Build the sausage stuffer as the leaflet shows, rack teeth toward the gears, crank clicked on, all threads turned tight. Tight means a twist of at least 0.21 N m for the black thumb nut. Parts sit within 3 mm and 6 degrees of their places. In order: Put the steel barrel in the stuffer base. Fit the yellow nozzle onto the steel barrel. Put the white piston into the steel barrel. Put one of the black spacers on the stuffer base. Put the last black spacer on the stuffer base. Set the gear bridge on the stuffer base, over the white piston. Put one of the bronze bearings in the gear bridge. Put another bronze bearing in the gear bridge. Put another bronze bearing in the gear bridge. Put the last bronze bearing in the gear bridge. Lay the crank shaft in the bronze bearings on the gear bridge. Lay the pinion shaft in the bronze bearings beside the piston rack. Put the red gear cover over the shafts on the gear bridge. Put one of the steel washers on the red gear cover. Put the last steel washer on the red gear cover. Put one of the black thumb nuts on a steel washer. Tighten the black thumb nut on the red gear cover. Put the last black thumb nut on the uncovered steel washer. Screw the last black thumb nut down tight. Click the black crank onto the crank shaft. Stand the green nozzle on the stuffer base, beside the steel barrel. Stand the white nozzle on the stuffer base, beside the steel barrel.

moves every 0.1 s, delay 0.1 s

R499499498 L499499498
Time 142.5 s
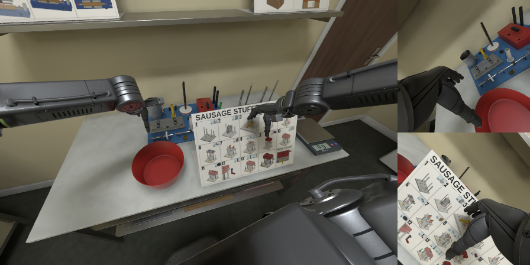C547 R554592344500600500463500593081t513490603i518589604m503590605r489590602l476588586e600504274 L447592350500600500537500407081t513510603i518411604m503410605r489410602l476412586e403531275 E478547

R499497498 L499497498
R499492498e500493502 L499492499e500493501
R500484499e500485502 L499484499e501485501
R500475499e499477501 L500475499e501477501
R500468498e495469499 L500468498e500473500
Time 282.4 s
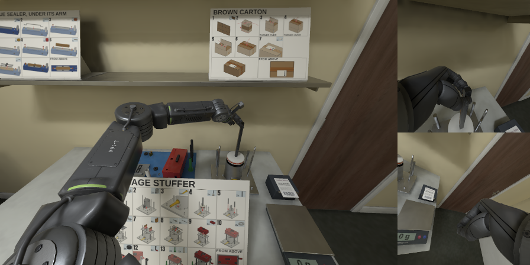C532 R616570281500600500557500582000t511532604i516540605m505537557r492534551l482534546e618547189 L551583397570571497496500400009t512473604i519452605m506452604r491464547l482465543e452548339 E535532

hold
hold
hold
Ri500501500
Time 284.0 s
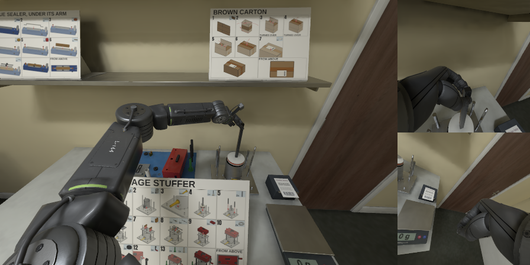C532 R616570281500600500557500582000t512532604i516540605m505537557r492534551l482534546e618547189 L551585397570571497496500400009t512473604i519452605m506452604r491464547l482465543e452549339 E535532

L498500498500499500500
hold
hold
hold
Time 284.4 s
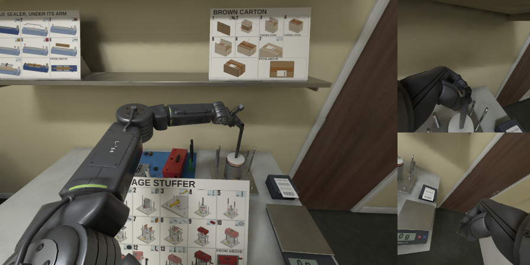C532 R616570281500600500557500582000t512532604i516540605m505537557r492534551l482534546e618547189 L551585397570571498497500400009t512473604i519452605m506452604r491464547l482465543e452549339 E535532

hold
L499498499
L499499499t505478491i499509496m498511494
L499501498
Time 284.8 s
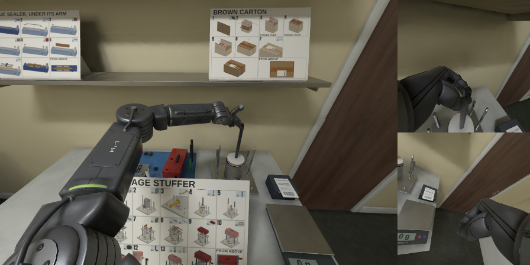C532 R616570281500600500557500582000t512532604i516540605m505537557r492534551l482534546e618547189 L551585397570571498497500400009t512473604i519452605m506452604r491464547l482465543e452549339 E535532

L499502498
L499503498
L498503499i498509497m501510496
L499498498
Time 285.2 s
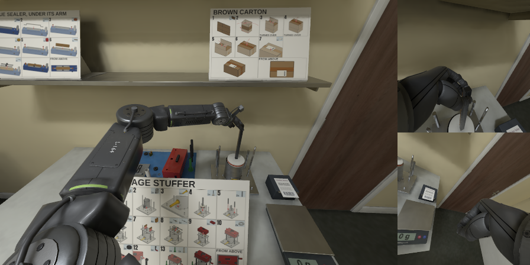C532 R616570281500600500557500582000t512532604i516540605m505537557r492534551l482534546e618547189 L551586397570571498497500400008t514473604i520451605m504453604r491464547l482465543e452549339 E535532

Lt502478492m500509496
Ri500501500 L500497499
hold
hold
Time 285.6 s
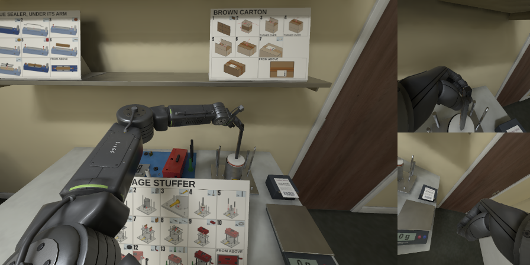C532 R616571281500600500557500582000t512532604i516540605m505537557r492534551l482534546e618547190 L551586397570571498497500400009t513473604i520451605m504452604r491464547l482465543e452550339 E535532

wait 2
L498499499
L498499500
Ri500501500
L497500498
Lt501479491i498510496
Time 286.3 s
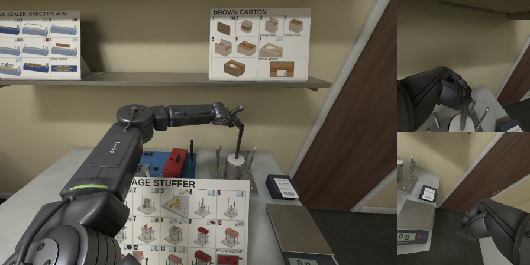C532 R616570281500600500557500582000t512532604i516540605m505537557r492534551l482534546e618547189 L551586398570571498497500400009t513473604i520451605m504452604r491464547l482465543e452550339 E535532

L498500495
L500500495
Ri500501500 L501500496
L502500498
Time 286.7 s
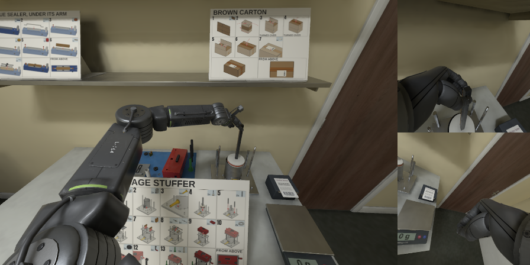C532 R616571281500600500557500582000t512532604i516540605m505537557r492534551l482534546e618547190 L550586397570571498497500400009t513473604i519451605m504452604r491464547l482465543e451550339 E535532

L502500500
L501500502
L501501503
Ri500501500 L499501503
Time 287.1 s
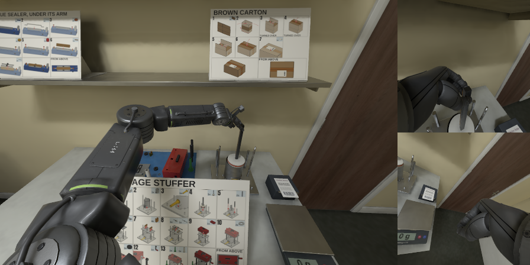C532 R616570281500600500557500582000t512532604i516540605m505537557r492534551l482534546e618547190 L551586397570571498497500400009t513473604i519451605m504452604r491464547l482465543e453550339 E535532

L497501502
L495501500
L495501498
L496501495
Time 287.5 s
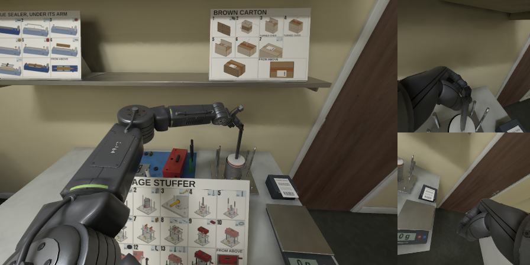C532 R616570281500600500557500582000t512532604i516540605m505537557r492534551l482534546e618547190 L551587398570571498497500400009t513473604i519451605m504452604r491464547l482465543e452550340 E535532

Ri500501500 L497501493
L500501493t500479492
L502502495500500500500
L502502499
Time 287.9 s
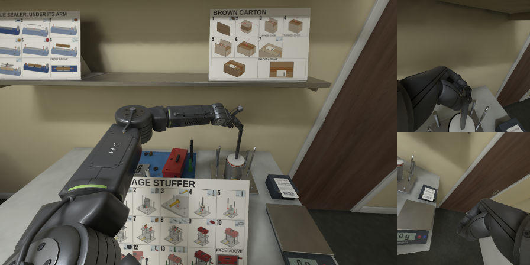C532 R616571281500600500557500582000t512532604i516540605m505537557r492534551l482534546e618547190 L550586397570571498497500400009t513473604i519451605m504452604r491464547l482465543e451550339 E535532

L500502502
Ri500501500 L499502503
hold
hold
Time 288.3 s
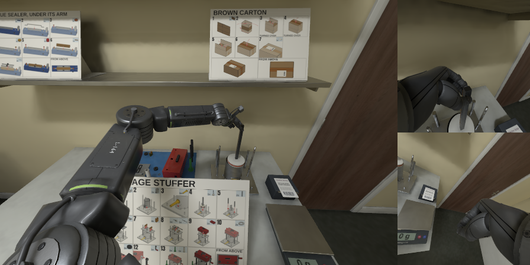C532 R616571281500600500557500582000t512532604i516540605m505537557r492534551l482534546e618547190 L551586397570571498497500400009t513473604i519451605m504452604r491464547l482465543e452550340 E535532

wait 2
Ri500501500 L499502499t499479492i499510496
L499503499
L499505499
L500507499
L499499499
